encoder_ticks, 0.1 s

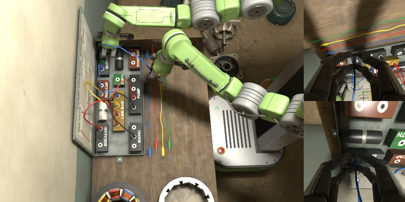R joints 0 35 19 43 152 96 57, 712 -191 71, 29 2 -96, -8 100 0, 13, tips 18 -14 147, 18 14 147, -18 12 146, -18 -5 144. L joints -33 -1 49 70 128 130 59, 505 -55 136, 26 -6 -96, 26 97 1, 12, tips 18 14 147, 18 -14 147, -18 -8 146, -18 9 146. Torso joints 755. Base. Camera 513 462 1274, 1 -33 -94, -100 2 -2
2046,2446,2259,2537,3781,3135,2694,13,18,-14,147,18,14,147,-18,12,146,-18,-5,144,1669,2036,2603,2848,3499,3529,2722,12,18,14,147,18,-14,147,-18,-8,146,-18,9,146,755,0,0,2048

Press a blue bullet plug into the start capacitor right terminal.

2045,2436,2271,2544,3770,3156,2687,13,18,-14,147,18,14,147,-18,15,147,-18,-19,147,1668,2035,2606,2849,3497,3533,2720,13,18,14,147,18,-14,147,-19,0,142,-21,0,143,754,0,0,2048
